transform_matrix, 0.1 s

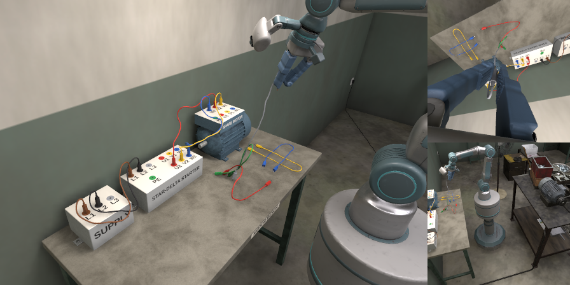R 371 130 450, 35 4 -94, 31 94 15, 11. Base. Camera -196 765 731, 70 -50 -52, -56 -83 4
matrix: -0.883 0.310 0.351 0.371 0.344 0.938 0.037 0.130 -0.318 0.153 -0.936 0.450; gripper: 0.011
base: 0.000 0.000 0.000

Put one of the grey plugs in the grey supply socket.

matrix: -0.892 0.230 0.388 0.371 0.241 0.970 -0.022 0.129 -0.381 0.074 -0.921 0.494; gripper: 0.000
